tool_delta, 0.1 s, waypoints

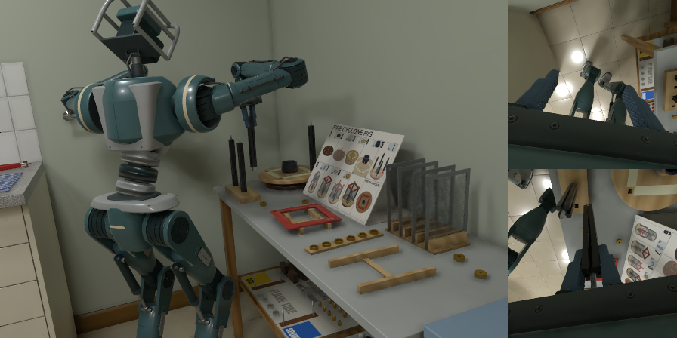R -28 206 1637, 10 98 -18, 85 0 52, 20. L -478 181 1844, 0 100 0, 99 0 -13, 91. Base. Camera 1251, -2 23 97, 100 8 0

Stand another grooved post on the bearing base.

R526575488491500461480 L500500500500500500500 B500500500
